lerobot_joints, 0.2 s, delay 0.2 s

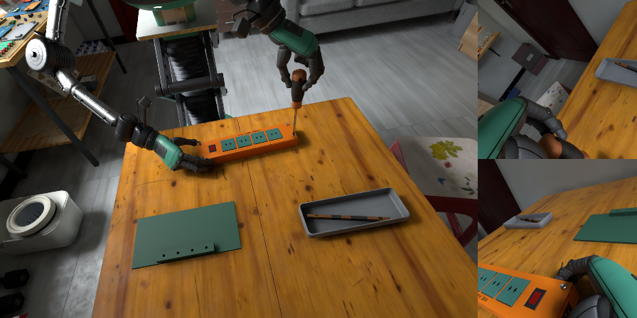R joints 40 35 -66 84 104 -18 3, 475 31 705, -24 80 -55, 96 28 -1, 68, tips 15 7 125, 23 91 125, 7 90 125, -10 43 56, -22 42 51. L joints 111 56 -110 114 60 -101 120, 489 295 901, -5 6 -100, -44 -90 -3, 23, tips 17 -29 124, 24 -65 125, 6 -68 126, -10 -43 56, -21 -38 54. Torso joints 219. Base. Camera 969 127 1237, -64 1 -77, 13 99 -10
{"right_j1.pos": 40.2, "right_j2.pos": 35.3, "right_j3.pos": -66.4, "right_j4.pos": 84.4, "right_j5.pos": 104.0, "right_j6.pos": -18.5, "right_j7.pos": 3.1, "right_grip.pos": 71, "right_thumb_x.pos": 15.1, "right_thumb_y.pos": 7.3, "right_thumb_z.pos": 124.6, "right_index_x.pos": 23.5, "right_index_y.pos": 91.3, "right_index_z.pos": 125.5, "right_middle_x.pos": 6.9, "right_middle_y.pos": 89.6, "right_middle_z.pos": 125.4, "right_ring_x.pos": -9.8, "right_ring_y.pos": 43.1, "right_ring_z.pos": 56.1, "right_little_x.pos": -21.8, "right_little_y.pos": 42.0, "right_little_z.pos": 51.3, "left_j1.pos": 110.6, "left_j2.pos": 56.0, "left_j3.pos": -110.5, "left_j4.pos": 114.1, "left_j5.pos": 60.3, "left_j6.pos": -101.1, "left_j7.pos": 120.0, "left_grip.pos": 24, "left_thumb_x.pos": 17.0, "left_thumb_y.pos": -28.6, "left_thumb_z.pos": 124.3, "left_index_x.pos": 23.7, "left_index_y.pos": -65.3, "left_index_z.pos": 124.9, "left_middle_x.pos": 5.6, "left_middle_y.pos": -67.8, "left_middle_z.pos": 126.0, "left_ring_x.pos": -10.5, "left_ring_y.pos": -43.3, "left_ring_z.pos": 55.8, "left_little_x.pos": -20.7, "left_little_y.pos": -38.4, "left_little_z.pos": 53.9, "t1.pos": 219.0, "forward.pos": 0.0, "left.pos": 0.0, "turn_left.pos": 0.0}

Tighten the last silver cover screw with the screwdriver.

{"right_j1.pos": 40.7, "right_j2.pos": 35.6, "right_j3.pos": -66.8, "right_j4.pos": 84.9, "right_j5.pos": 103.7, "right_j6.pos": -18.5, "right_j7.pos": 3.9, "right_grip.pos": 56, "right_thumb_x.pos": 16.6, "right_thumb_y.pos": 36.4, "right_thumb_z.pos": 121.4, "right_index_x.pos": 22.8, "right_index_y.pos": 75.6, "right_index_z.pos": 125.3, "right_middle_x.pos": 6.8, "right_middle_y.pos": 73.6, "right_middle_z.pos": 123.4, "right_ring_x.pos": -10.0, "right_ring_y.pos": 42.5, "right_ring_z.pos": 55.7, "right_little_x.pos": -21.4, "right_little_y.pos": 41.9, "right_little_z.pos": 51.3, "left_j1.pos": 112.1, "left_j2.pos": 45.8, "left_j3.pos": -113.0, "left_j4.pos": 99.1, "left_j5.pos": 77.5, "left_j6.pos": -110.1, "left_j7.pos": 141.8, "left_grip.pos": 8, "left_thumb_x.pos": 16.9, "left_thumb_y.pos": -54.4, "left_thumb_z.pos": 115.1, "left_index_x.pos": 21.6, "left_index_y.pos": -53.6, "left_index_z.pos": 120.9, "left_middle_x.pos": 5.7, "left_middle_y.pos": -52.2, "left_middle_z.pos": 119.9, "left_ring_x.pos": -10.6, "left_ring_y.pos": -43.4, "left_ring_z.pos": 55.5, "left_little_x.pos": -19.8, "left_little_y.pos": -38.4, "left_little_z.pos": 54.0, "t1.pos": 217.2, "forward.pos": 0.0, "left.pos": 0.0, "turn_left.pos": 0.0}
